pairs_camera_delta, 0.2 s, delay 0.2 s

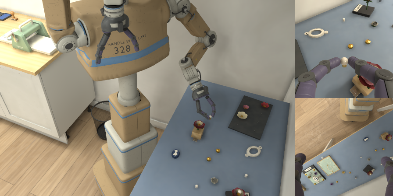R -100 -152 961, 0 73 68, 85 -35 38, 126, tips 0 -74 146, 0 74 147. L 313 87 1408, 39 91 -14, -88 33 -35, 11, tips 0 15 146, 0 -13 147. Base. Camera 1148, 0 -73 -68

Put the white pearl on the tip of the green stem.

R: position x=+0 y=+0 z=+0 rotation rx=+0.0 ry=+0.1 rz=-0.1 | L: position x=-52 y=+15 z=-6 rotation rx=-0.2 ry=+6.4 rz=+5.9 grip=-11 thumb thumb_x=+0 thumb_y=-2 thumb_z=+0 index index_x=+0 index_y=+3 index_z=+0 | base forward=+0 left=+0 turn_left=+0.0
